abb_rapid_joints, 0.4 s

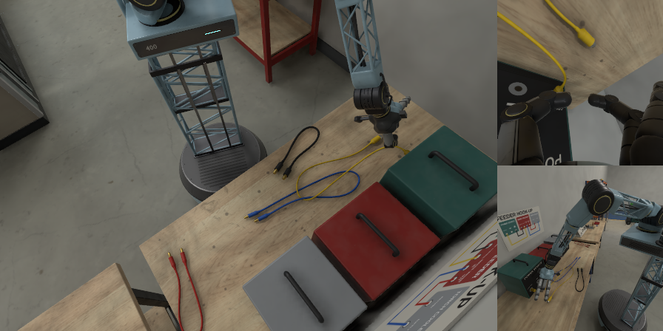R joints -69 71 -25 87 -71 -33 -4, 519 716 994, 7 54 -84, -86 46 22, 26, tips 0 -26 157, 30 124 157, 0 24 160, -30 124 157. Torso joints 835. Base. Camera 1019 142 1952, -47 1 -88, 22 97 -11
MoveAbsJ [-68.9,71.3,-24.5,86.5,-70.7,-33.3,-3.7], vmax, fine, tool0;
g_MoveTo 26.3;
Set_thumb [0.0,-26.1,157.4];
Set_index [30.3,124.3,157.3];
Set_middle [0.0,23.5,160.4];
Set_ring [-30.3,124.3,157.4];
Set_torso [835.0];
Set_base [0.0,0.0,0.0];

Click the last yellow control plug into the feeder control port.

MoveAbsJ [-66.3,73.1,-25.7,83.7,-84.1,-46.2,-13.2], vmax, fine, tool0;
g_MoveTo 26.5;
Set_thumb [0.0,-26.0,157.5];
Set_index [30.3,124.0,157.5];
Set_middle [0.0,23.5,160.8];
Set_ring [-30.3,124.5,157.6];
